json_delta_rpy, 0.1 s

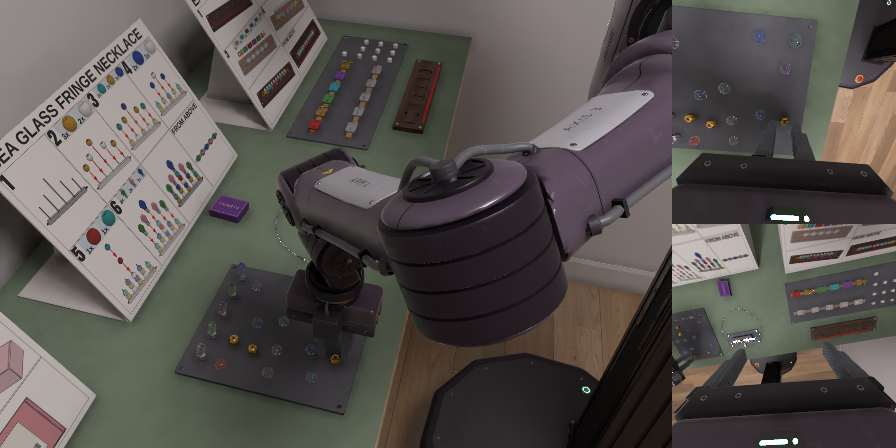R 539 -165 361, 0 0 -100, 0 -100 0, 110. L 374 298 36, 0 -1 -100, -100 -8 0, 21. Camera 206 757 724, 25 -68 -68, -94 -35 1

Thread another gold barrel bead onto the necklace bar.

{"left": {"position": {"x": 0.1, "y": -0.2, "z": -4.0}, "rotation": {"roll": 0.3, "pitch": -0.1, "yaw": 0.2}}}
